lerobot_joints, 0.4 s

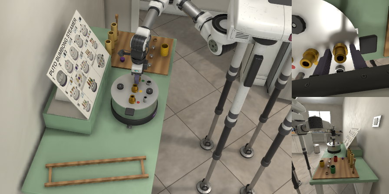R joints 47 100 -92 128 -83 82 78, 603 110 142, 0 0 -100, 3 -100 0, 42. Torso joints 625. Base. Camera 437 1314 1481, 6 -63 -77, -99 -16 5
{"j1.pos": 47.1, "j2.pos": 100.2, "j3.pos": -91.6, "j4.pos": 127.7, "j5.pos": -82.7, "j6.pos": 82.5, "j7.pos": 78.1, "grip.pos": 38, "t1.pos": 625.4, "forward.pos": 0.0, "left.pos": 0.0, "turn_left.pos": 0.0}

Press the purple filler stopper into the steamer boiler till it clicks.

{"j1.pos": 47.2, "j2.pos": 100.7, "j3.pos": -90.8, "j4.pos": 127.6, "j5.pos": -81.8, "j6.pos": 82.8, "j7.pos": 78.5, "grip.pos": 38, "t1.pos": 625.5, "forward.pos": 0.0, "left.pos": 0.2, "turn_left.pos": 0.0}
